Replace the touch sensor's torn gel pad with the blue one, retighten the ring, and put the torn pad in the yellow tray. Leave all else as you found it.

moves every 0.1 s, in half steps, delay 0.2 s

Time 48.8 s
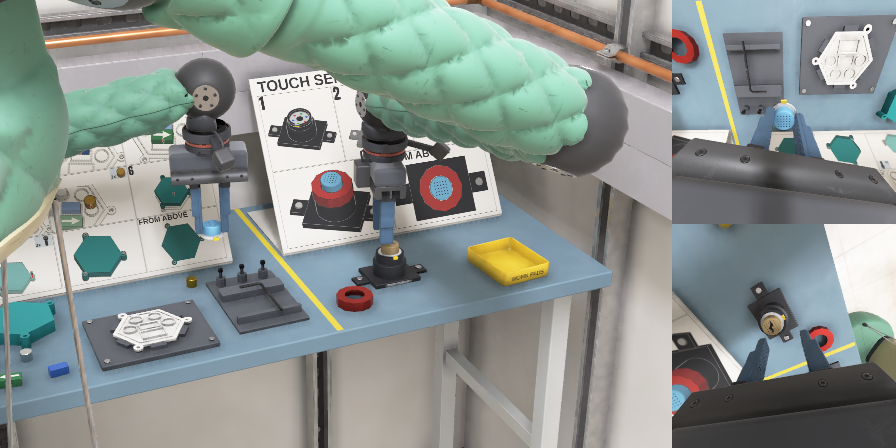C525 R519683633500600500511500401045e559595516 L453672616500600500401500485027e331636589

R498534502502508498500
R498524498
hold
R498500498
hold
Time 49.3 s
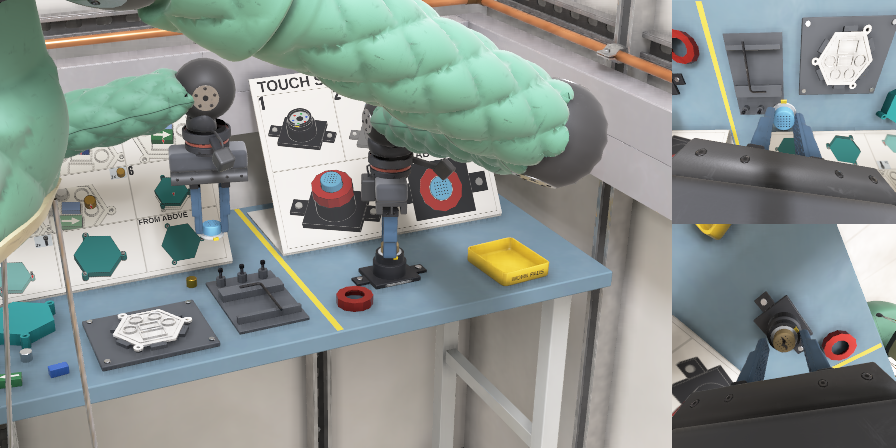C525 R521691636500600500500500400045e555599519 L453672616500600500401500485027e331636589

R498496500500500500479
R498496500
hold
hold
hold
hold
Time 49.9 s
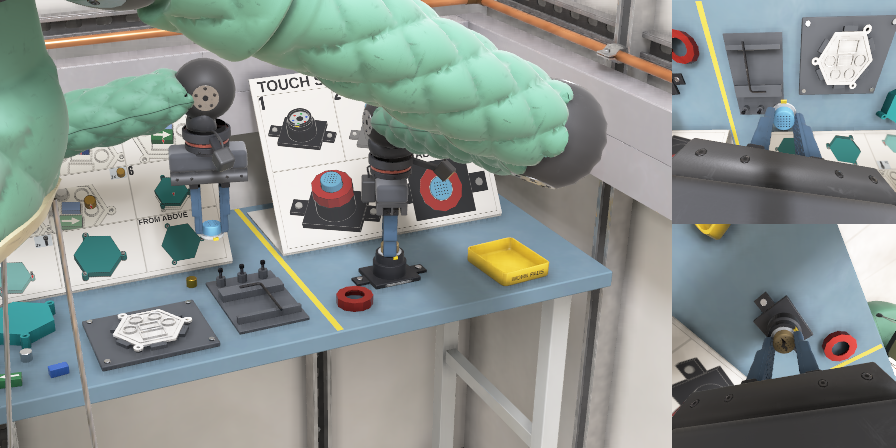C525 R521691636500600500500500400027e555599519 L453672616500600500401500485027e331636589

R498496498500500500495
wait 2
R496486500 L524496506
R496476500e499490514 L553498515
R500462498500504500500 L578496522
R506454497500510500500 L594496527
R528450497500520500500 L600496528e609472516
R551454495500530500500 L598496527e609466514
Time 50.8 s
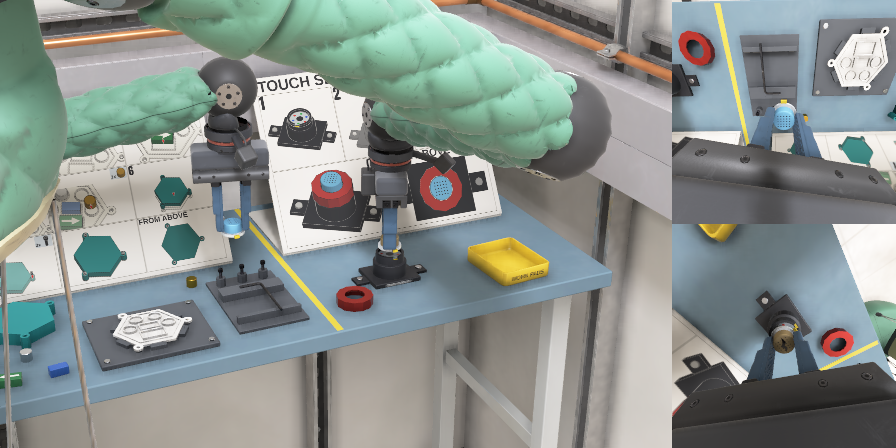C525 R521687636500600500499500400027e557597519 L463673619500600500401500485027e341635591

R569464495500534500500 L598496529e612464509
R579476493500536500500 L598496527e616462505
R579484493500534500500 L596494527e614456503
R583484494500534498500 L598494529
R579484495500534498500 L600494530
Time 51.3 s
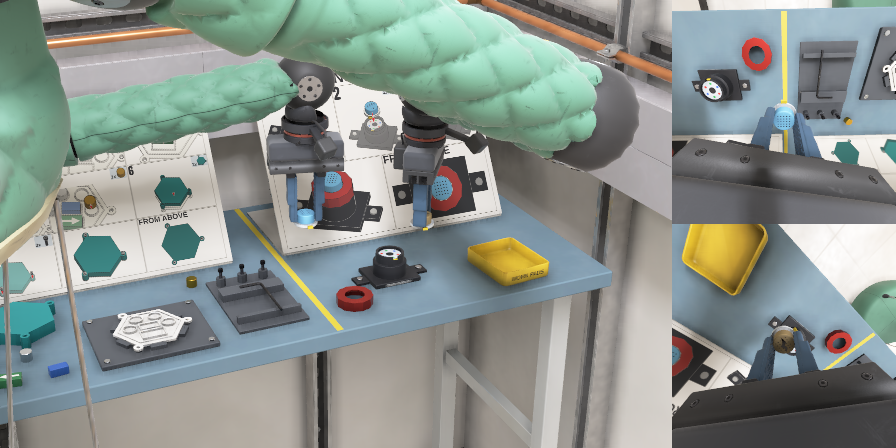C525 R535677635499600500473500404027e562592514 L490673627499600500401499485027e368627593

R581484494500536498500 L596496527
R583484494500536500500 L582496522
R579484493500534500500 L561494518
R569484495500530498500 L531494511
R553486495500524498500 L504496502
